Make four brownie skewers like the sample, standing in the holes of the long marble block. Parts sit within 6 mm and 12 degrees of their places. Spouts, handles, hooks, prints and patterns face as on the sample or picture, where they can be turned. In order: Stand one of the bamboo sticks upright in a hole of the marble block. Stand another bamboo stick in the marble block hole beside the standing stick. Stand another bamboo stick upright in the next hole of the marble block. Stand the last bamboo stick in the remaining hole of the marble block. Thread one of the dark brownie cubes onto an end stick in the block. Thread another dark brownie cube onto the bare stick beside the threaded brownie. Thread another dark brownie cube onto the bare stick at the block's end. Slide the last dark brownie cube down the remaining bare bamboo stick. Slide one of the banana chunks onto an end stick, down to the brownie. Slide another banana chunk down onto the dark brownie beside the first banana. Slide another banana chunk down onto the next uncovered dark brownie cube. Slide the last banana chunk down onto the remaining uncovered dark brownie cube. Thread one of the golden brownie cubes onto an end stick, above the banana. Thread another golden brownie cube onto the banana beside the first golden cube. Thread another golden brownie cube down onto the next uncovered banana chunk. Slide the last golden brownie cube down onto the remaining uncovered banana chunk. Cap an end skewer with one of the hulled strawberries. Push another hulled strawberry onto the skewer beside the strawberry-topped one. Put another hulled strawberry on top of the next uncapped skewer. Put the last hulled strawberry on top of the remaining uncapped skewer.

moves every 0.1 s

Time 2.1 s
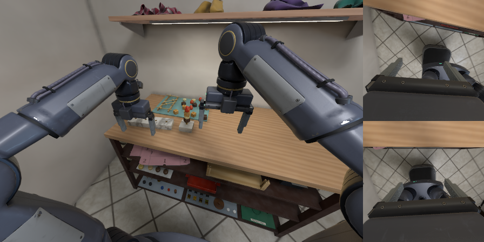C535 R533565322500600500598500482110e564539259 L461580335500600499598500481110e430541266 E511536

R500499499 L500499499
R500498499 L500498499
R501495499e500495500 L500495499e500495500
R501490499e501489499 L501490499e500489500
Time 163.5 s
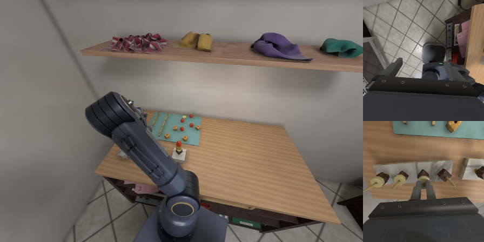C542 R443661366500600500600500496013e458552308 L386577215501600500544500590110e445538167 E436543

R500523498
R500520498
R500512498
hold
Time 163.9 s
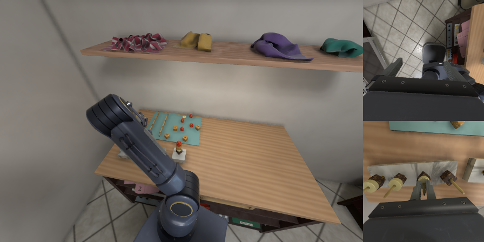C542 R443668365500600500600500496013e455555310 L386577215501600500544500590110e445538167 E436543

hold
hold
R502499500
R502496502
R502493512e498503504
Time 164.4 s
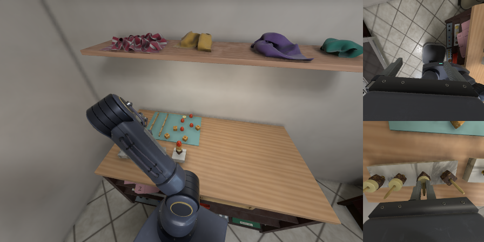C542 R443668365500600500600500496013e456555310 L386577215501600500544500590110e445538167 E436543

R502493523500500500529e498507511
R506495531e499510519
R511496535e502511522
R519500537503500501500e504510522
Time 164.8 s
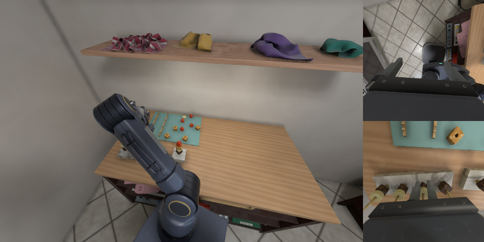C542 R445666378501600500600499496024e456559317 L386577215501600500544500590110e445538167 E436543

R527504539506501500500
R533506542507501500500
R534507543507500500500
R536508545508500500500
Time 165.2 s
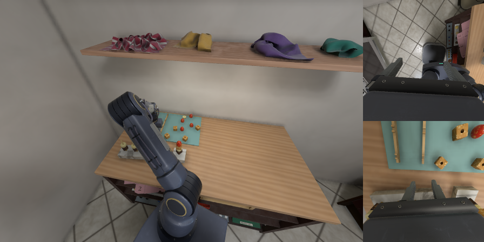C542 R458668395500600509600500495042e459563327 L386577214501600500544500590110e445538167 E436543

R536508545508500499500
R537507546507501499500
R536507545507501500500
R536507544508500500500e515520526
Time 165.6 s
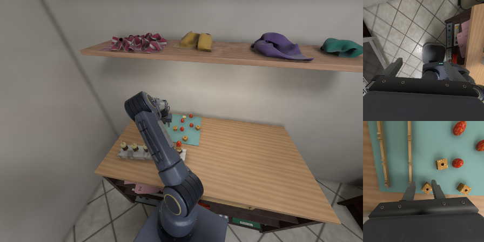C542 R473672415501598519600500494042e466570339 L386577214501600500544500590110e445538167 E436543

R536507544508500500500
R536507545507500500500
R536506545507501500500
R535506544507501500500
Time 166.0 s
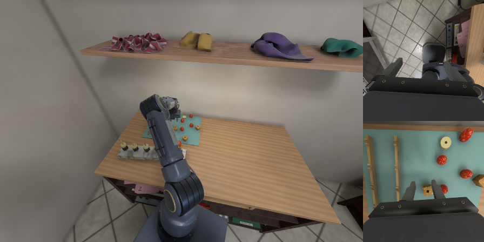C542 R488675435502596529600500494042e474580351 L386577214501600500544500590110e445538167 E436543

R535507544508500500500
R536507544508500499500
R534506542507500499500
R527505535506500500500
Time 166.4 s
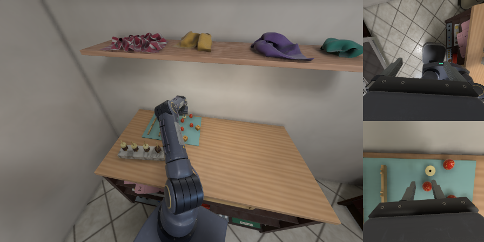C542 R503679454503592538600499494042e486595360 L386577214501600500544500590110e445538167 E436543

R520503525505501500500
R510501513
R503499504
hold
